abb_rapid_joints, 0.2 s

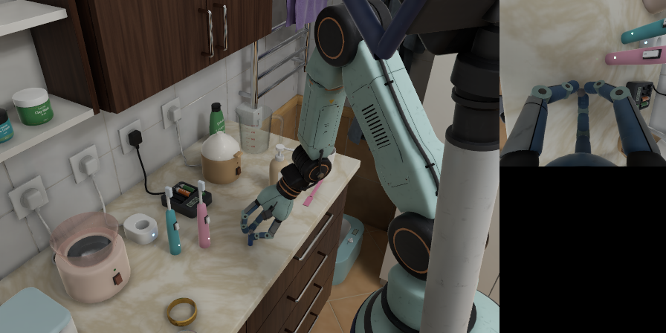R joints 28 29 134 100 35 -102, 396 -73 51, 45 35 -82, 86 -42 30, 11, tips 0 -15 146, 10 6 145, -12 8 146. Torso joints 281. Camera -40 613 814, 44 -69 -57, -84 -54 0
MoveAbsJ [27.6,28.5,134.5,99.6,35.4,-102.1], vmax, fine, tool0;
g_MoveTo 11.2;
Set_thumb [0.0,-15.2,146.0];
Set_index [9.8,5.7,144.7];
Set_middle [-11.8,7.9,146.0];
Set_torso [280.7];

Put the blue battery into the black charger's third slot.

MoveAbsJ [27.6,27.4,134.4,97.9,35.2,-100.0], vmax, fine, tool0;
g_MoveTo 0.0;
Set_thumb [0.0,-11.6,144.4];
Set_index [9.7,6.5,144.6];
Set_middle [-9.8,3.9,145.0];
